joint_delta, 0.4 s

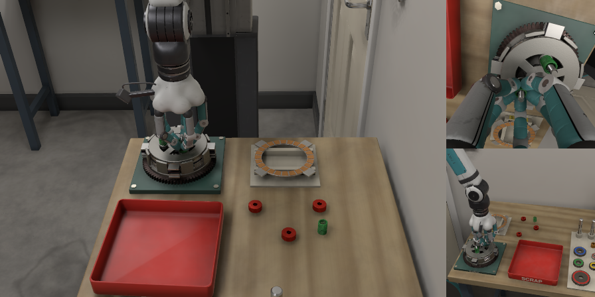R joints 0 37 119 1 24 -139, 504 5 937, 0 0 -100, -75 66 0, 11, tips 0 -14 146, 13 -5 147, 8 11 146, -8 11 147, -13 -4 146. Torso joints 816. Base. Camera 1372 173 1562, -80 -8 -59, -7 100 -5

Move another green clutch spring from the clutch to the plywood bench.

R500432514499555502489t500511494i484505490m492488491r510487490l514505491
